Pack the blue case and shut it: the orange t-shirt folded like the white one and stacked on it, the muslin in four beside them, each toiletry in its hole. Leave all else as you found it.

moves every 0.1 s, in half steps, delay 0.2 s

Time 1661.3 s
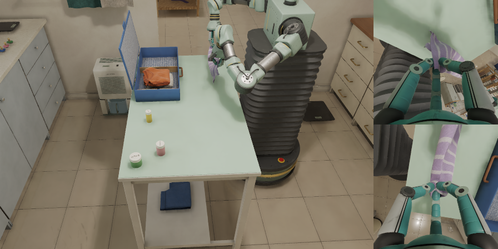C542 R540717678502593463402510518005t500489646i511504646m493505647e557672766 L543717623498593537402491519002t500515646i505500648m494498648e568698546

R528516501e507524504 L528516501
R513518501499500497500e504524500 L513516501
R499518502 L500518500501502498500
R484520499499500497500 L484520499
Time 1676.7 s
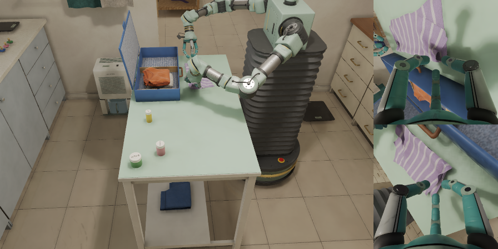C542 R504737686510581442483559579028t500478646i519511647m481511647e556684762 L508739612497581558551552431029t500522646i519488647m480489647e572705547

R512466500516480512500 L511462497481504500500
R513468499516480512500 L512464500483506501500
R513468499516480512500 L512466503483508501500
R511468497515480514500 L512468503483508501500
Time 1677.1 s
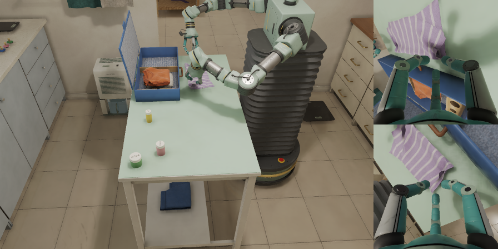C542 R505732687509586450470550581028t500478646i519511647m481511647e555679762 L509733610497587550550544425029t500522646i519488647m480489646e570698545

R512470496515480514500 L511470505485508502500
R512472496516480512500 L511470505485506502500
R512476496516482512500 L511472505485506502500
R512478496514482511500 L512474507485506502500
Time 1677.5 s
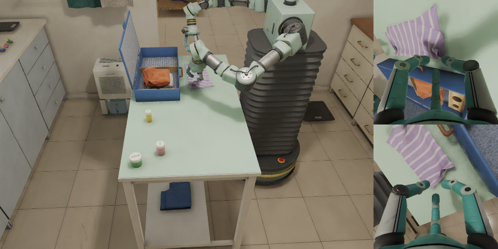C542 R507728687507591459458540581028t500478646i519511647m481511647e553674761 L511729610498591541546538420029t500522646i519488647m480489646e567693545

R512480496514484511500 L512478507485508502500
R512482496513484510500 L511480509486506503500
R511486493511486509500 L511482509487506501500
R511488493511486509500 L511484509489504503500
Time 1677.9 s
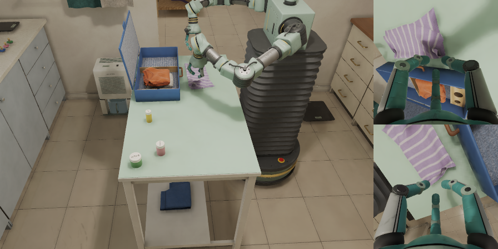C542 R508725686505594467448531579028t500478646i519511647m481511647e552671759 L512725611498594533543531415029t500522646i519488647m480489647e564688546

R511490493509488508500 L509488508490504501500
R509492494507490507500 L509490508490504501500
R507494497 L508492505
hold
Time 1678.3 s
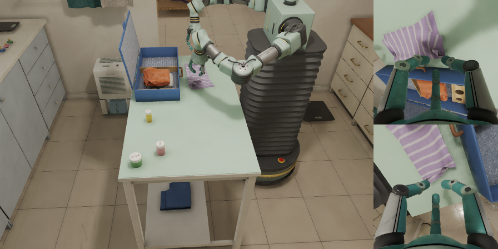C542 R510723685503596473440523577028t500478646i519511647m481511647e551668758 L514723612498596528540526412029t500522646i519488647m480489646e562684547

hold
hold
R504494498501494503500 L504502505497508501500t500496500i497502500m504502500
R506492494502486504500 L506508509496514502500i496503500
R508490491503480507500 L509514512493522503500t500496500i496503500m504502500e488516523
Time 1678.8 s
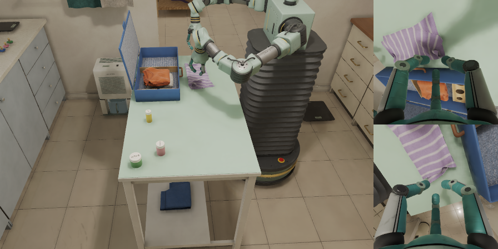C542 R510723685502597474439522576028t500478646i519511647m481511647e551667757 L514722613498597525539524411029t500522646i519488647m480489646e562683548

R511488490503476507500 L511520512491528504500t500496500i496503500m504502500
R512486489505472508500 L510524514487532506500t500496500i495502500m504502500
R512484489505468508500 L512530515487536506500t500496500i495502500m504502500
R511484486505464508500 L513534517486540508500t500496500i495503500m505503500
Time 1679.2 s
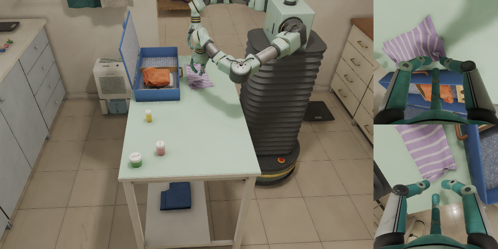C542 R511722684501597476431519570028t500478646i519511647m481511647e550667757 L515725614500597522530521407019t500517646i515491647m485491647e560685550

R511484486505464508500e490504482 L512536515484542507500t500496500
R511484486505462508500 L511538516484542507500t500497499i496503498m504503498
R514484485504462509500 L509540515484542507500t500498500i499501500m501501500
R514484485504462509500 L509542515486542503500t500498499i496502498m504502498
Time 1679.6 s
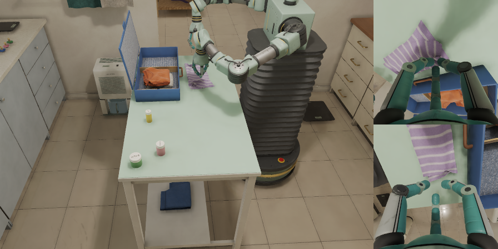C542 R512720682502598478419514556028t500478646i519511647m481511647e549666755 L517730617500599515508515401007t500512646i510494647m490494647e559688554

R513482487505464508500 L509540512486542503500t500500501i500499501m500499501
R512484489503468507500 L508540510489538503500e497536531
R510484487503470507500 L506538509490536501500i501499501m499499501e498536529
R509488489501474506500 L505534508492530502500e500534526
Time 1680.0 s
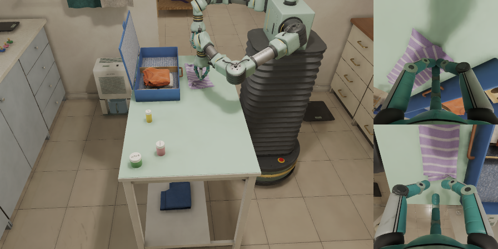C542 R514718680501598481408508538028t500478646i519511647m481511647e548666752 L518737619500600506484506401002t500510646i507496646m492496646e557692558

R508490491502478504500 L503528507493526500500e500526523
R508492495 L502518504494516501500
R507494497502492501500 L503508502
hold
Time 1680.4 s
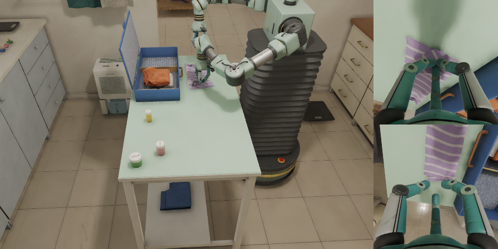C542 R515716678501598482403505524028t500478646i519511647m481511647e547665751 L518744620500600501466501406004t500510647i508495647m492495647e558697562

hold
hold
L503504499
L503512499
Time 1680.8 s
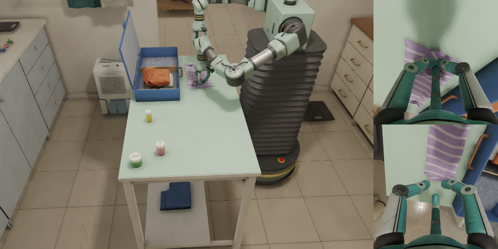C542 R516716678501599483402505520028t500478646i519511647m481511647e546665750 L518745620500600500463500407004t500510647i508495647m492495647e558698563

L502518501
L502518501
L503516502
L506514501
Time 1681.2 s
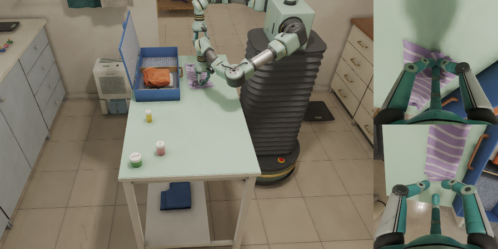C542 R516716678501599483402505520028t500478646i519511647m481511647e546665750 L518747620500600500463500407004t500510647i508495647m492495647e558699563

L508510503
L508506503
L510502504
L513500506
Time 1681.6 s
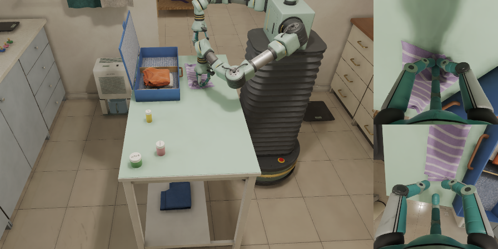C542 R516716678501599483402505520028t500478646i519511647m481511647e546665750 L519750620500600500463500407004t500510647i508495647m492495647e559701564

L517498506
L519498507
L522498507
L522498507
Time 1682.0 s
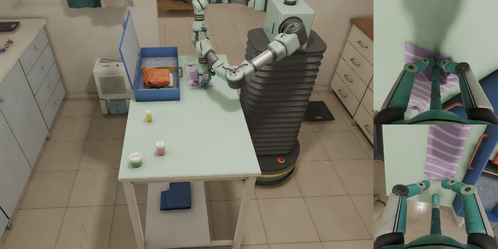C542 R516716678501599483402505520028t500478646i519511647m481511647e546665750 L521750621500600500463500407004t500510647i508495647m492495647e559702564

L524496508
L521496508
L517496506
hold
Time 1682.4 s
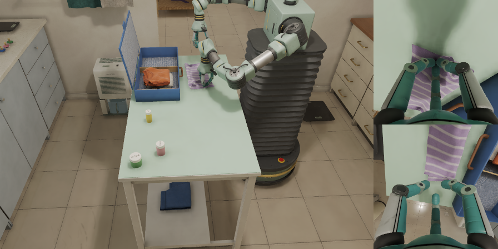C542 R516716678501599483402505520028t500478646i519511647m481511647e546665750 L524750623500600500463500407004t500510647i508495647m492495647e559702563

hold
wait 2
L503490499
L503482499
L502478501
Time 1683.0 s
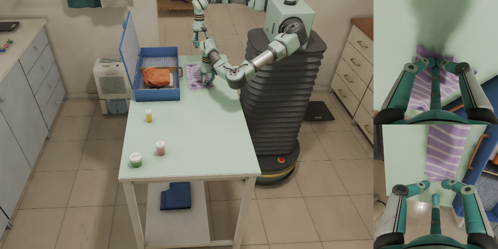C542 R516716678501599483402505520028t500478646i519511647m481511647e546665750 L526750623500600500463500407004t500510647i508495647m492495647e560701563

L500480500
L495484497
L486490492e497502505
L480492487e499506506
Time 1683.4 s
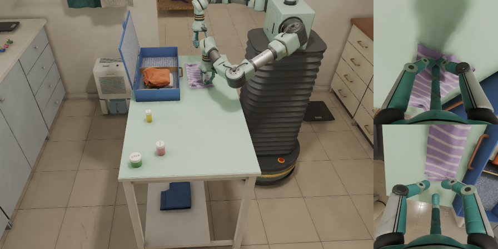C542 R516716678501599483402505520028t500478646i519511647m481511647e546665750 L526748623500600500463500407004t500510647i508495647m492495647e559699562

L476496485
L481498488
L486502492
L495508497
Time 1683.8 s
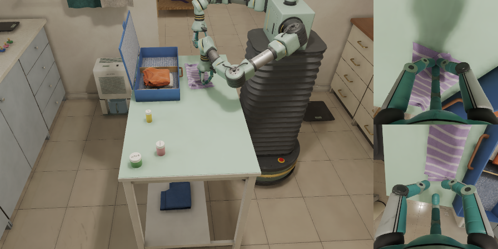C542 R516716678501599483402505520028t500478646i519511647m481511647e546665750 L523747622500600500463500407004t500510647i508495647m492495647e558699562

L498514499
L500518500
L503520499
L508514503
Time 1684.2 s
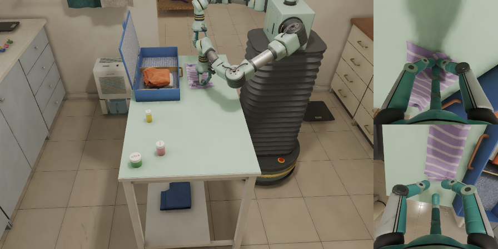C542 R516716678501599483402505520028t500478646i519511647m481511647e546665750 L521748621500600500463500407004t500510647i508495647m492495647e559700563

L514506504
L517500506
L522500507i501500500
L522500507t500499500
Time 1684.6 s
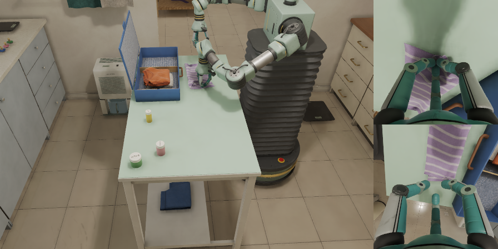C542 R516716678501599483402505520028t500478646i519511647m481511647e546665750 L521751621500600500463500407004t500510647i508495647m492495647e560702563

L522500507i502499500
L522500507
L520500505
L516500505i501499501
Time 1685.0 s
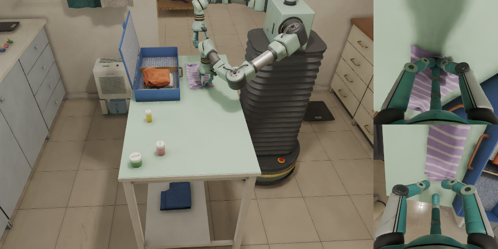C542 R516716678501599483402505520028t500478646i519511647m481511647e546665750 L524751622500600500463499407003t500510647i508496646m492495647e560702563

hold
hold
hold
L509500501
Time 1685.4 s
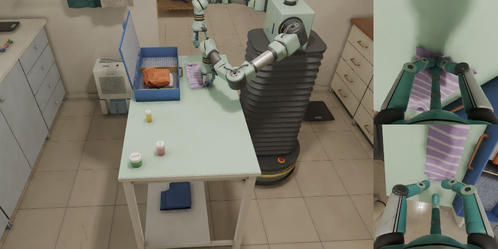C542 R516716678501599483402505520028t500478646i519511647m481511647e546665750 L526751623499600500463499407004t500509647i509495646m492495647e560702562

L515500502t500501500
L520500503t500501499
L521500504
L521500504
L521500504
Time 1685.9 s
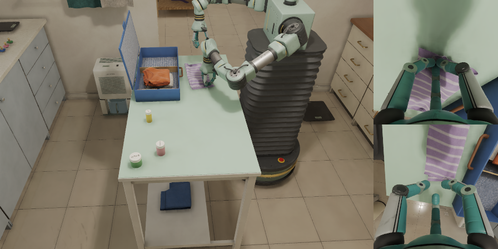C542 R516716678501599483402505520028t500478646i519511647m481511647e546665750 L527751623500600500463500407004t500510646i508495646m491495647e560702562

L521500504
L521500504t500500501
Lt500499500i498501499m504501498
Lt500496498i493504497m508504496
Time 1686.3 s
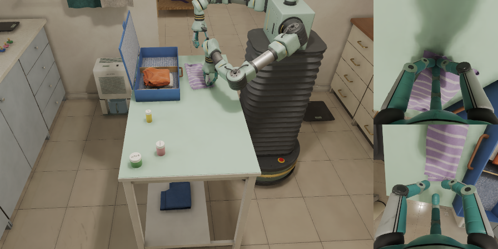C542 R516716678501599483402505520028t500478646i519511647m481511647e546665750 L530751624499600500463500407004t500510646i508495646m491496647e560702561

Lt500494497i492505496m510505495
Lt500495498m507504497
L503498499t500497498i495502497m506502497
Lt500498499i496501498m505502498
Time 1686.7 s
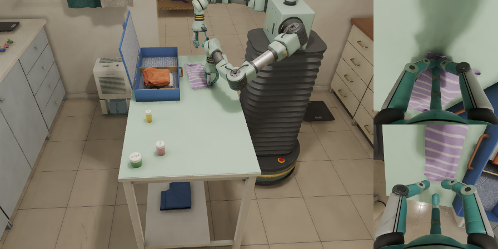C542 R516716678501599483402505520028t500478646i519511647m481511647e546665750 L532751624500600500463500407000t500509645i506497645m494498646e560702561

L503492499t500499500i498501499m503501499
L503484499t500499500i498500499m502500499
L503474499t500499500i499500499e494490501
L501466498t500499500i499500500m502500499
L501462498t500501501i502498501m498498501
L502460497502500501500
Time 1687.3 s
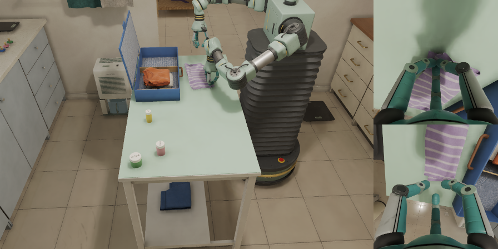C542 R516716678501599483402505520028t500478646i519511647m481511647e546665750 L532749624500600500463500407000t500509646i507496646m493497646e560701561

L503460492504502500500i501499500
L501458487509502501500
L499456476512504500500
L498454466513504501500
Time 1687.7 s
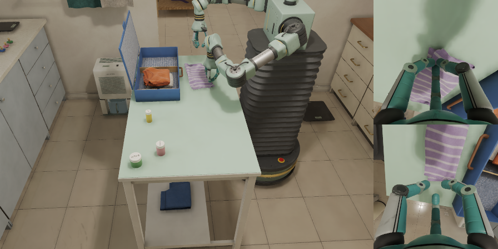C542 R516716678501599483402505520028t500478646i519511647m481511647e546665750 L532743624499600501463501407004t500510647i508495646m492495647e559697560

L496456457513504501500
L496460453513504501500
L495464452516504501500
L495468455516504501500e533504459
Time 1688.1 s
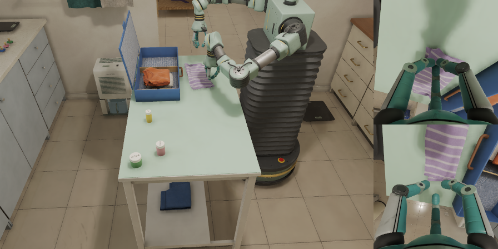C542 R516716678501599483402505520028t500478646i519511647m481511647e546665750 L531736618499600508461507408004t500510647i508495646m492495647e561694553

L494470456518504502500e535512463
L495474459518504502500
L495476459518504502500
L494478461517502503500
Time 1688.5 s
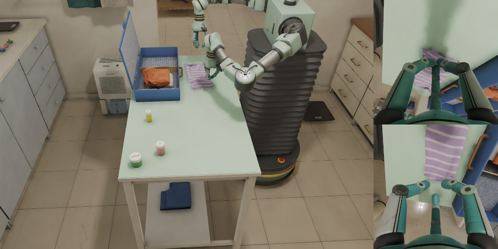C542 R516716678501599483402505520028t500478646i519511647m481511647e546665750 L530731611499598518458516410004t500510647i508495646m492495647e567693546

L496480462517502503500
L496484465515502502500
L497486467515504502500
L497488470513504501500
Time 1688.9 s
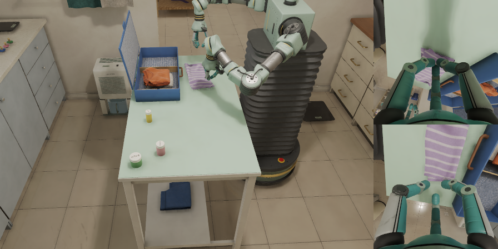C542 R516716678501599483402505520028t500478646i519511647m481511647e546665750 L529728605498596527457524413004t500510647i508495646m492495647e573695540

L496492472512502500500
L497494475511502502500
L499496483
hold
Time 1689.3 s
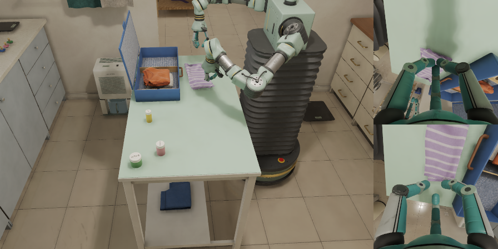C542 R516716678501599483402505520028t500478646i519511647m481511647e546665750 L528726600498594535455530416004t500510647i508495646m492495647e577696536

L502496497502500501500
hold
hold
hold
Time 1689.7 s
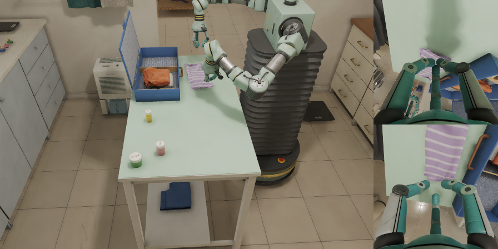C542 R516715678501599483402505520028t500478646i519511647m481511647e546665750 L527726598497593537454532417004t500510647i508495646m492495647e579696534

hold
hold
L501498503
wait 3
R500498486499494502500t500496500i504502500m496502500 L504496498503500499500t500504500i504498501m496498500
R498498468501486503500t500489500i510506500m490506500 L504494490507500500500t500512500i511494501m489494500
R497500451502480504500 L503494483512500500500t500520500i517490500m482490500
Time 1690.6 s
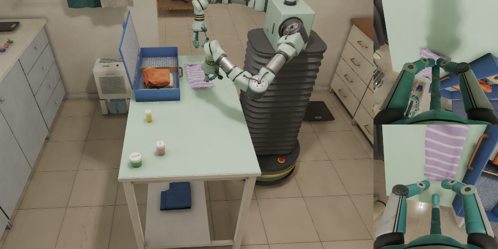C542 R516716678501599483402505520028t500478646i519511647m481511647e546665750 L527726599497593537454532417004t500510647i508495646m492495647e579697535

R498502440502474504500 L504496479513500501500t500524500i522487500m478487500
R497506432504472505500 L503496476515500502500t500526500i524486500m476486500
R496508427504468505500 L504494474516500501500
R495512424504466505500e475522416 L504494474518500502500
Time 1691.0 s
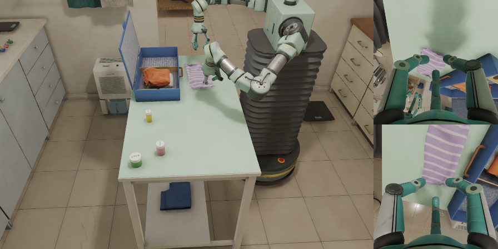C542 R515716671501599484401503511049t500467646i528516647m472516647e544665744 L527726597498591542454536419041t500530647i524486647m476486647e582697533

R495514421504464505500 L505494473519500500500e527518491
R495518417503462507500 L505496473521500501500
R495520417505460508500 L505496473521500501500
R495522417506458506500 L505498473521500504500
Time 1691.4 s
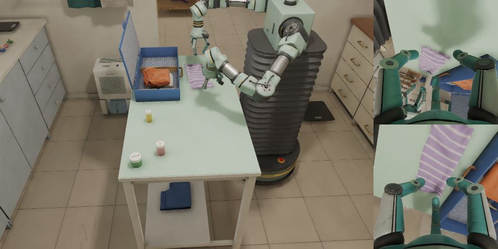C542 R514718659502599487400501492051t500467646i529517647m471517647e539667732 L528725592497586550454543422079t500548647i541476647m459477647e587699530

R496524420506458506500 L504498472521498508500
R498528421507458504500 L504498472520498510500
R497532422507458504500 L504498474520498510500
R496538427507458504500 L506498475518498509500
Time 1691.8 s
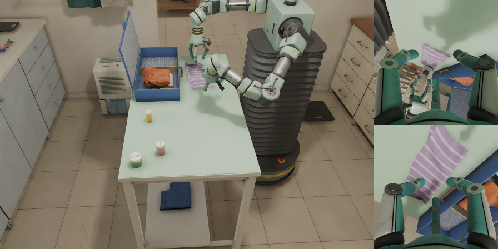C542 R512722645502600490405499470051t500467646i529517647m471517647e537670716 L528725588496580560453552428079t500548647i541476647m459476647e592702528

R496540431507460504500 L505498477518498509500
R496542439505462503500 L504498479518496509500
R498542442505464503500 L504498479516496508500
R498540450505468503500 L504498482515498507500
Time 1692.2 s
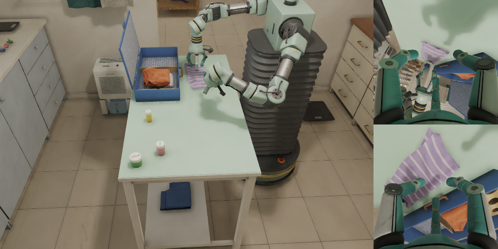C542 R511728633502600495415499448051t500467646i529517647m471517647e537674701 L528725583491572568451557434079t500548647i541476647m459476647e598705527

R500538455505470503500 L503498483512498507500
R500534462505474503500 L503498488512498507500
R500530469503478502500 L504498490510498506500
R501518479
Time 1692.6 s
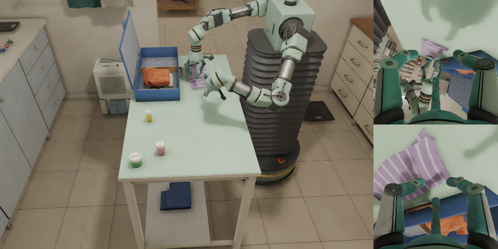C542 R510735624501600498426500433051t500467646i529517647m471517647e540679689 L528725580487565574450560438079t500548647i541476647m459476647e603707526

L503498499503500502500
R501500498
hold
hold
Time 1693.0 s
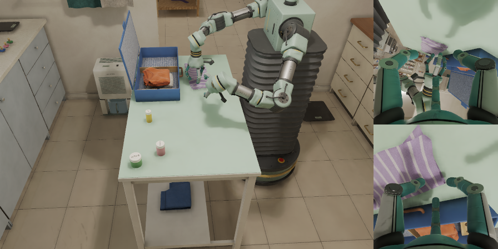C542 R510739619501600500433501426051t500467646i529517647m471517647e542681682 L528725578485562577449562440079t500548647i541476647m459476647e605709526

hold
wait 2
R504496505
R503496507
hold
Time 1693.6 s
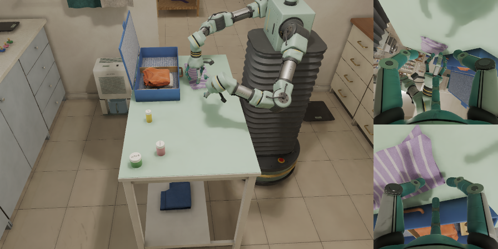C542 R510740619501600500433500426051t500467646i529517647m471517647e542682682 L528725579485561577449562441079t500548647i541476647m459476647e605709526

hold
hold
hold
R499506497t500501500i497498499m503499499
R495516492t500505499i493496498m507496498
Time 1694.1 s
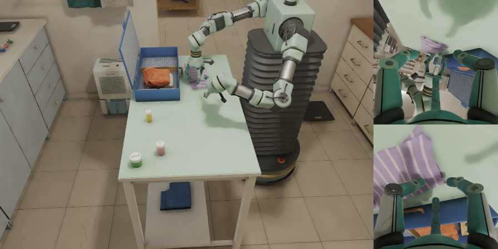C542 R510739619501600500433500426051t500467646i529517647m471517647e542682683 L528725579485561577449562441079t500548647i541476647m459476647e605709526

R494524487t500501500i498499500m502499500
R492528486t500504499i495497499m505497499
R493528489t500500501i502501501m498501501
R495526492501498503500
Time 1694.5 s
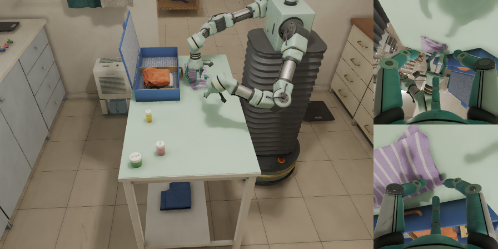C542 R509742618501600500433501426043t500469646i525514646m475515646e543683680 L528725579485561577449562441079t500548647i541476647m459476647e605709526

R498524496
R500524500i501501500
R502520501
R503518502
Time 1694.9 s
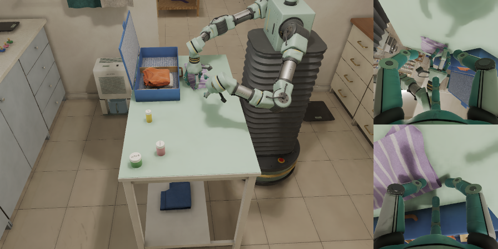C542 R507747616500600501433501425045t500470647i526515647m474515647e545685676 L528725578485561577449562441079t500548647i541476647m459476647e605709526

R503514502
R504510505
R502506504
hold
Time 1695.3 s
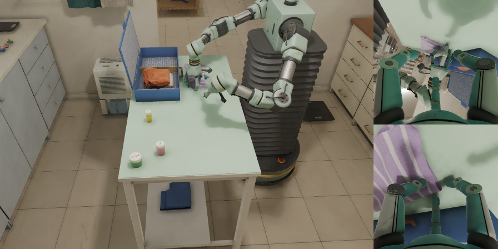C542 R507751616500600501434500425045t500470647i526515647m474515647e546687676 L528725579485561577449562441079t500548647i541476647m459476647e605709526

R502500504
Rt500499500
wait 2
R506500506t500509500i493496500m507496500
R506500509t500512500i490494500m510494500
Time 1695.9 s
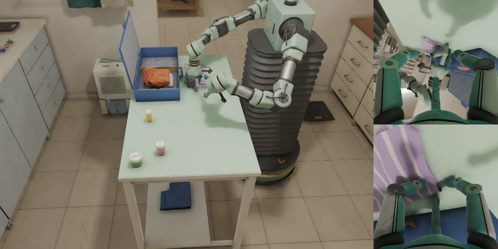C542 R507751616500600501434501425045t500470646i526515647m474515647e546687675 L528725579485561577449562441079t500548647i541476647m459476647e605709526

R508500510t500509500i490494500m510494500
R508500510t500502500i495497500m505497500
R509500508t500505498i495497498m505497498
R509500508t500509497i492495496m509495496
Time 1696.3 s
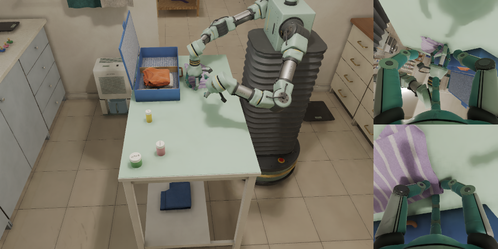C542 R508751617500600501433501425025t500479647i517510647m483510647e545688676 L529725579485561577449562441079t500548647i541476647m459476647e605709526

R508500510t500509497i491495495m509495495
R508498510
R510496511t500504499i496498498m505497498 L503496502
R511496509
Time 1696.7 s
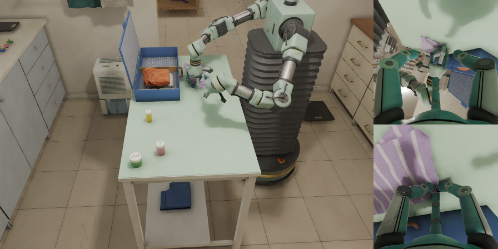C542 R509751618500600501433500425009t500487644i510506643m489506644e545688678 L528725579485561577449562441079t500548647i541476647m459476647e605709526

R508496510
R508496510t500502500i497498500
Rm504498498
Ri497498499
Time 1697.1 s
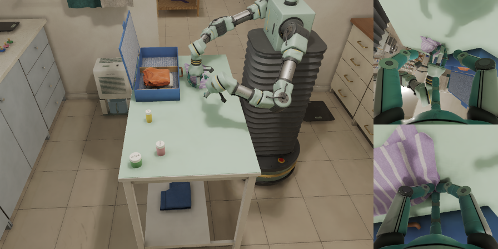C542 R510751619500600501433500425005t500489644i509505643m491505644e544689681 L528725579485561577449562441079t500548647i541476647m459476647e605709526

Rt500503499i496498499m505497498
R503498502
hold
Rt500504499i496498498m506497498
hold
Rm506497497
Rt500504498i495497498
Rm506496497
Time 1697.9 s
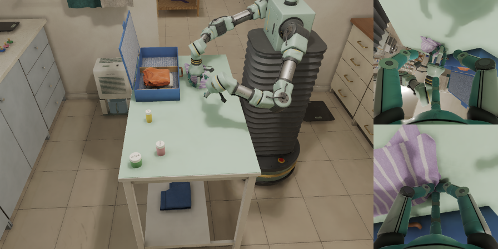C542 R510751619500600501434500425003t500490645i508504644m491505645e544689682 L528725579485561577449562441079t500548647i541476647m459476647e605709526

hold
Rt500505498i495497497
hold
hold
Rm507496497
hold
hold
Ri494497497
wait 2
R503494502
R503488502
R505482503
R505478503
R505474503
R508472503
